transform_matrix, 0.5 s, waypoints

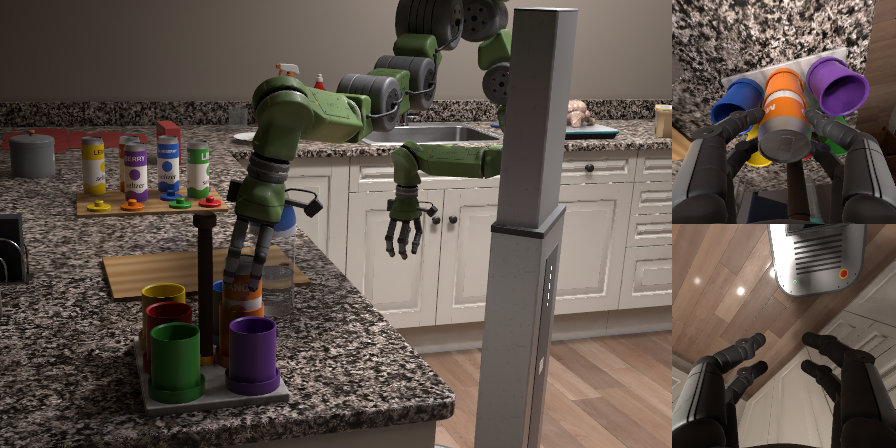R 246 -200 809, 0 0 -100, 12 99 0, 40, tips 18 -28 147, 18 28 146, -18 28 146, -18 -28 146. L 144 828 1064, 19 11 -98, -44 90 1, 43, tips 19 30 146, 18 -29 146, -18 -30 146, -18 27 146. Base. Camera -466 1877 1471, 39 -88 -26, -91 -41 3
right matrix: -0.992 0.122 0.004 0.246 0.122 0.992 -0.004 -0.200 -0.004 -0.003 -1.000 0.809; gripper: 0.040; thumb: 0.018 -0.028 0.147; index: 0.018 0.028 0.146; middle: -0.018 0.028 0.146; ring: -0.018 -0.028 0.146
left matrix: -0.878 -0.438 0.194 0.144 -0.425 0.899 0.106 0.828 -0.221 0.011 -0.975 1.064; gripper: 0.043; thumb: 0.019 0.030 0.146; index: 0.018 -0.029 0.146; middle: -0.018 -0.030 0.146; ring: -0.018 0.027 0.146
base: 0.000 0.000 0.000

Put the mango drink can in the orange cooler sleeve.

right matrix: -0.992 0.122 0.004 0.246 0.122 0.992 -0.003 -0.199 -0.004 -0.002 -1.000 0.809
left matrix: -0.878 -0.438 0.194 0.144 -0.425 0.899 0.105 0.828 -0.220 0.010 -0.975 1.062; gripper: 0.061; thumb: 0.018 0.041 0.146; index: 0.018 -0.038 0.146; middle: -0.018 -0.039 0.146; ring: -0.018 0.040 0.146
